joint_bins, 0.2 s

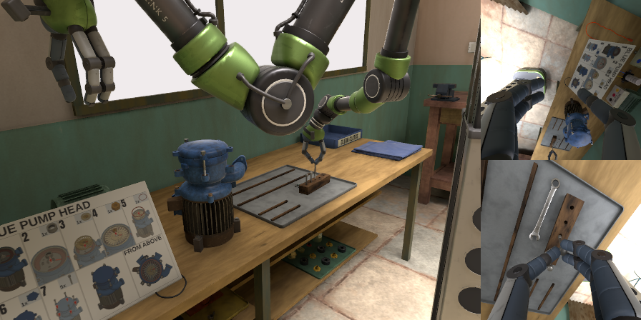R joints 46 6 72 35 -62 108, 415 -496 128, -7 -2 -100, -97 -23 7, 0, tips 0 -9 145, 12 8 146, -12 8 146. L joints 43 25 117 30 -109 152, 474 509 538, 0 0 -100, 100 -6 0, 50, tips 0 34 145, 12 -33 147, -12 -33 146. Torso joints 824. Base. Camera 5 854 592, 47 -83 -31, -87 -48 -4

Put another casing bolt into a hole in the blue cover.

128 128 130 127 127 130 0 128 128 128 128 128 128 128 128 128 128 128 128 128 128 128 101 128 128 128 128 128 128 128 128 128 128 128 128 128
